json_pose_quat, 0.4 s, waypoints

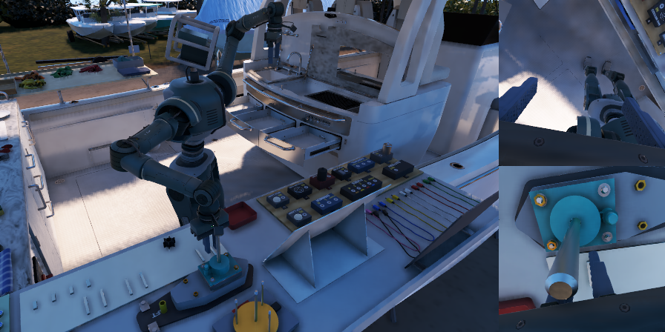R 340 -578 125, 0 -1 -100, -56 -83 1, 20. L 312 276 536, 0 0 -100, 0 -100 0, 110. Base. Camera 689 -1257 865, -27 82 -51, 95 31 0
{"right": {"position": [0.340, -0.578, 0.125], "rotation": [0.004, 0.956, -0.292, 0.001], "gripper": 0.020}, "left": {"position": [0.312, 0.276, 0.536], "rotation": [0.000, 1.000, 0.000, 0.000], "gripper": 0.110}, "base": [0.000, 0.000, 0.000]}

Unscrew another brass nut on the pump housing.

{"right": {"position": [0.378, -0.552, 0.115], "rotation": [0.001, 0.883, -0.470, 0.000], "gripper": 0.019}}
